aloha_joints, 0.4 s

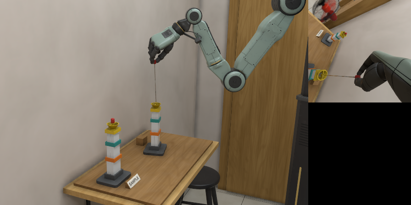R joints -47 26 126 -2 -104 -51, 487 403 463, 58 -8 -81, 10 99 -3, 0, tips 20 43 148, 21 71 149, 8 54 76, -14 51 67. Torso joints 792. Camera -685 1492 702, 71 -65 -27, -68 -74 1
[-0.825, 0.460, 2.202, -0.027, -1.815, -0.888, 0.00, 0.020, 0.043, 0.148, 0.021, 0.071, 0.149, 0.008, 0.054, 0.076, -0.014, 0.051, 0.067, 0.792]

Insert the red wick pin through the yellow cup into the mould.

[-0.821, 0.438, 2.211, -0.019, -1.793, -0.884, 0.00, 0.022, 0.060, 0.142, 0.024, 0.054, 0.143, 0.008, 0.053, 0.076, -0.014, 0.051, 0.068, 0.792]
